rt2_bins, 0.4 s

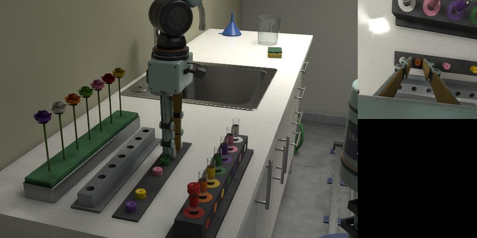R 795 16 35, -1 0 -100, 64 76 0, 40. Base. Camera 1194 1057 562, -35 -86 -38, -93 37 0

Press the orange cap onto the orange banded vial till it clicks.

0 128 128 126 128 128 128 243 128 128 128
